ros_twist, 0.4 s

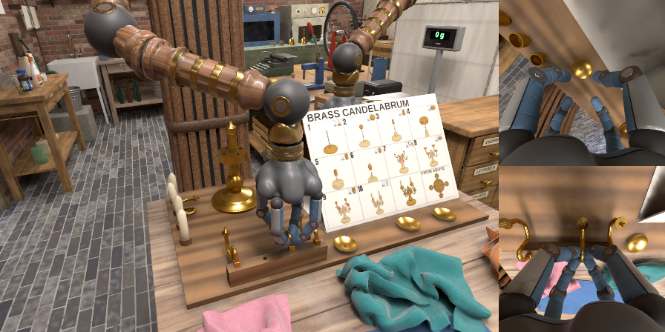R 791 -15 85, 6 0 -100, 71 70 4, 10, tips 0 -14 177, 12 3 177, 2 15 178, -14 -2 177. L 483 303 100, 0 0 -100, 99 13 0, 64, tips 0 41 179, 42 0 179, 0 -42 179, -41 0 179. Base. Camera 1278 -249 515, -86 27 -44, 32 95 -4

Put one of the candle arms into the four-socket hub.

right_twist: {linear: {x: -0.016, y: 0.003, z: 0.118}, angular: {x: 0.01, y: -0.01, z: -0.06}}
right_gripper: {position: 0.000}
right_thumb: {thumb_x: 0.000, thumb_y: 0.000, thumb_z: 0.000}
right_index: {index_x: 0.000, index_y: 0.000, index_z: 0.000}
right_middle: {middle_x: 0.000, middle_y: 0.000, middle_z: 0.000}
right_ring: {ring_x: 0.000, ring_y: 0.000, ring_z: 0.000}
left_twist: {linear: {x: -0.001, y: 0.000, z: 0.001}, angular: {x: 0.00, y: 0.00, z: 0.00}}
left_gripper: {position: 0.064}
left_thumb: {thumb_x: 0.000, thumb_y: 0.000, thumb_z: 0.000}
left_index: {index_x: 0.000, index_y: 0.000, index_z: 0.000}
left_middle: {middle_x: 0.000, middle_y: 0.000, middle_z: 0.000}
left_ring: {ring_x: 0.000, ring_y: 0.000, ring_z: 0.000}
cmd_vel: {linear: {x: 0.000, y: 0.000}, angular: {z: 0.000}}
